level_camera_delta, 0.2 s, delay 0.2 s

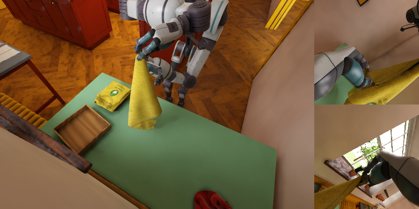R -50 354 482, -74 67 -2, -50 -57 -65, 0, tips 23 51 154, 33 68 156, 5 60 154. L -17 654 640, -16 -1 -99, -99 0 16, 37, tips 21 -29 153, 30 -87 155, 6 -87 154. Base. Camera 974, 2 82 58, 100 -2 0

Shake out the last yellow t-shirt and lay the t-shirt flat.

R496503490499517499500t501526489i497481492m501493496 L487496485501490500501t500500500i500500500m500500500 B500500500
